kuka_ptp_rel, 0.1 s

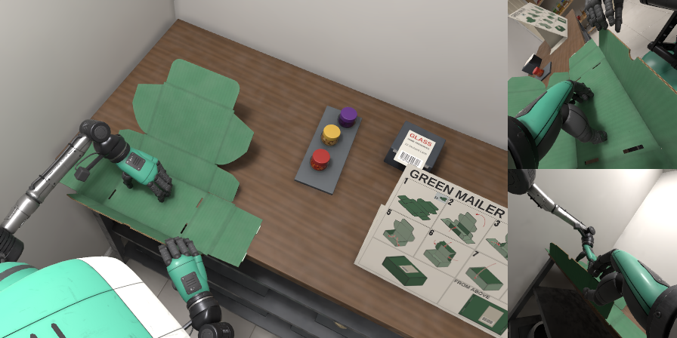R joints -10 16 -41 119 57 -15 -54, 334 130 60, 44 65 -62, 37 50 79, 31, tips 15 24 124, 21 70 125, 4 70 125, -13 70 122, -28 72 109. L joints 28 44 -15 85 83 -88 -75, 471 288 16, 2 -1 -100, -10 100 -1, 79, tips 15 1 124, 21 -92 125, 4 -93 125, -13 -94 121, -27 -92 108. Torso joints 270. Base. Camera 39 -180 1124, 48 19 -85, 45 -89 5

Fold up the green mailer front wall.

R: PTP_REL {A1 -1.16, A2 -0.27, A3 1.12, A4 0.06, A5 3.83, A6 -0.19, A7 -4.49}
R: GRIP(31.7)
L: PTP_REL {A1 -0.01, A2 -0.03, A3 -0.03, A4 -0.07, A5 -0.02, A6 0.03, A7 -0.05}
L: GRIP(77.2)
